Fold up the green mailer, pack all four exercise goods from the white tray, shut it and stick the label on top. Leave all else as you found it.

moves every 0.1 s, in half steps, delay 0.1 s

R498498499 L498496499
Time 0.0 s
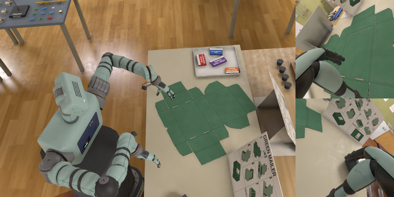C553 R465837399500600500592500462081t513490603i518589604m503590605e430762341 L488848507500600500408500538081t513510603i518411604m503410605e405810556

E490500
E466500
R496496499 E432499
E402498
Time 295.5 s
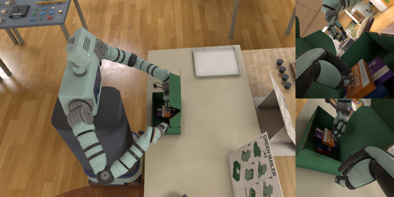C553 R483849446506599509554490583008t513529604i518550605m503550605e414817376 L491863494503586449495551586004t514467603i517450605m503451605e436841583

R494492540504504498500 L494464508504500502500t499529503
R487488559504506496500 L489442529506498502500
R483484565504508496500 L477442553510494501500t500504501
R481484565506508496500e521528527 L468450570516492501500t500484500
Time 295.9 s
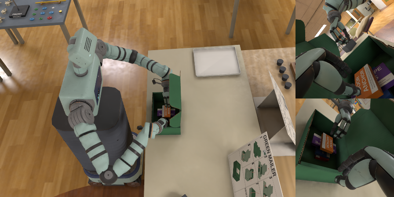C553 R482847455508599511557487581008t513529604i518550605m503550605e416819378 L490855498503588453493547588030t512493606i517450605m503451605e437838588

R481486565506506496500e524530531 L466456574518494501500t500479499
R491492559504506498500e528526535 L478470579518494503500t500482498
R505502552 L498488586516494503500
R512510547 L509498590516496503500
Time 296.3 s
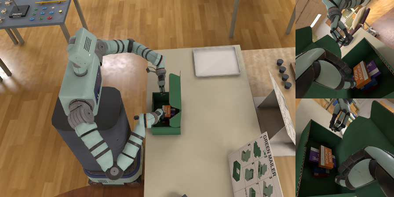C553 R480845468510599514561483577008t513529604i518550605m503550605e422824384 L484848516505594466488535593011t513474605i517450605m503451605e434828604

R514510545 L513500593516496503500
R512512545 L513502593516496503500
R510514544 L513502591516496503500
R512518539 L526504581516494503500
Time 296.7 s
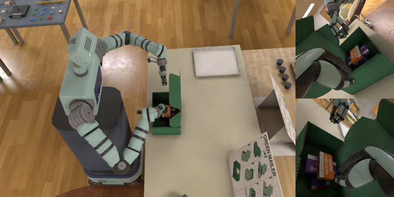C553 R483849479510599514561483577008t513529604i518550605m503550605e428829393 L487849537504597477484523596008t513471605i517450605m503451605e429820614

R514524537 L551506563514494503500
R514530535 L572508544510496501500
R514532531 L585510524508498502500
R511532527 L590510505
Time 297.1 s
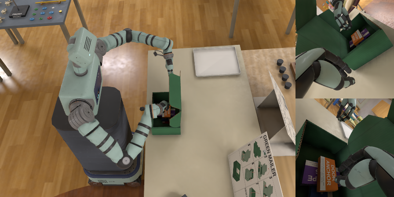C553 R486855487510599514561483578008t513529604i518550605m503550605e432833401 L500851550502599485480515597008t513471605i517450605m503451605e431815614

R509530524 L590506493
R505528516 L568504466502498498500
R500524506 L533504430
R498516500 L507502432
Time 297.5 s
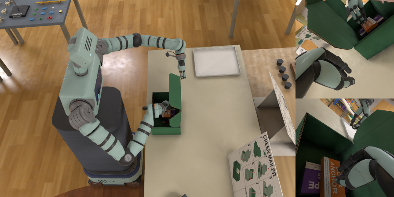C553 R489862492510599514561483577008t513529604i518550605m503550605e432836407 L517853546501599486480513597008t513471605i517450605m503451605e445815602

L496500464
L497498490
hold
hold
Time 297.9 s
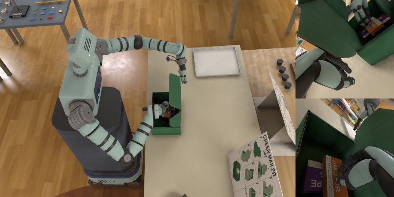C553 R489863492511598514561483577007t512530604i518550605m503550605e432837407 L517854539502599487479513597008t513471605i517450605m503451605e448816597

Rt501498501
hold
L500496496
Rt501497501
hold
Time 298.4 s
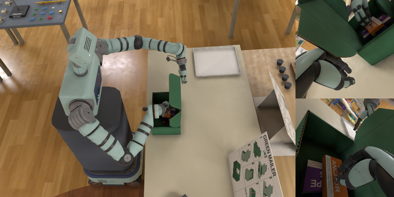C553 R489863492510598514561483577007t513530604i518550605m503550605e432837407 L518854539502599487479513597008t513471605i517450605m503451605e448816597

hold
R498506500t501497502
R498510500
R498512498t501496502
R498516500
hold
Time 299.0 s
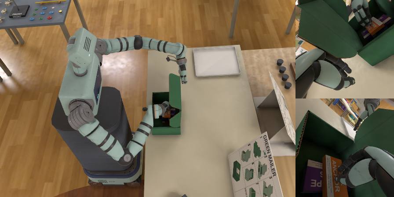C553 R489863492511598514561482577006t513532605i518550605m503550605e432837407 L517853539502599487480513597008t513471605i517450605m503451605e448816597

Rt501493501
hold
Rt501492501
Rt501492502
Rt501491502 L484496501
R498516500 L454496500500500498500
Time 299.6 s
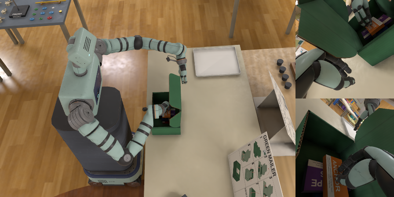C553 R489863492511598514561483577006t512531604i518550605m503550605e432837407 L518854539502599487480513597008t513471605i517450605m503451605e448816597

Rt501491502 L434496495
R498516500t501490502 L429496488
L439488473504498502500
Rt502490503 L450470460510492503500
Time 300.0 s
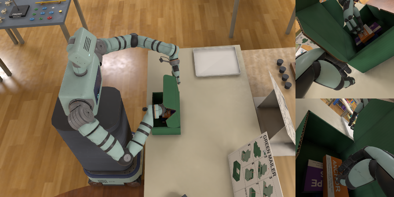C553 R489863492511598514561483577006t512531604i518550605m503550605e432837407 L505853538504599487479513597008t513471605i517450605m503451605e441818605

Rt502490503 L467458452510486505500
Rt502489503 L483460449510476505500i501499500
L494470452506470504500
L500484458502468500500
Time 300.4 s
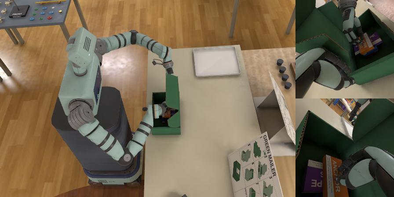C553 R489863492511598514561483577006t512531604i518550605m503550605e432837407 L498846529502600496467505594007t513471605i517451605m503453605e443812606

Rt502488503 L499498484498482498500m501496501
L491512526496510498500
Rt502487503 L473520559494516496500
L450518573492498496500m500498500e419508564
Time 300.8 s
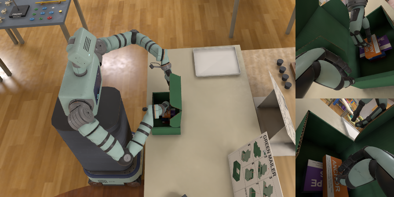C553 R489863492511598514561482577006t513531604i518550605m503550605e432837407 L496846527503600495458505590008t513471605i518450605m504451605e442812607

Rt502486503 L449510557494488498500
L473504525m499501500
Rt502486502
R500518496500500500500t503485502 L502500498m500501500
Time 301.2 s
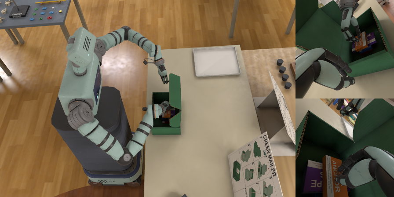C553 R489863492511598514561482577007t512531604i518550605m503550605e432837407 L487849538505599491455511589009t513471605i518450605m504449606e429812617

L502498498500500500500
L500498500
R498516498t502485503
R496492496t502478502i500506500m500506500 L504488506500498500500t500505500i500495500m500495500
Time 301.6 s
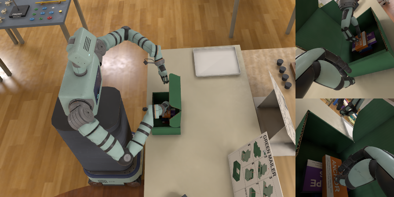C553 R489863492511598514561482577007t513530604i518550605m503550605e432837407 L488849538505599491455511589009t513471605i518450605m504450606e429812617

R494448492t502470500i500512500m500512500 L515472515502494502500t500511500i500489500m500490500
R479422477t501467497i500517500m500515500 L519462523502490502500t500516500i500484500m500486500
R455432448t498487498i500518500m500516500 L519458525502490500500t500518500i500482500m500484500
R440450429t498500499i500514500m500514500 L517458523502490500500t500515500i500486500m500485500
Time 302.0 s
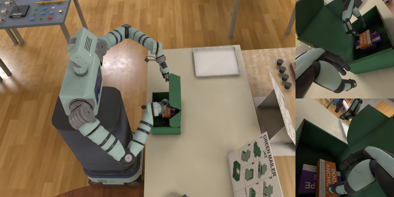C553 R487854490511598514561483577043t515504605i518560606m503560605e433833404 L491844541504600492451509587026t513480605i518441605m504442606e429809619

R438458419t498507500m500509500 L519458521502490500500
R449464412498500502500t499506500i500503500e450460422 L521460523502490502500
R471468405496502504500e448452427 L523460525502490502500
R487472399494504506500e448442431 L527462519502488502500
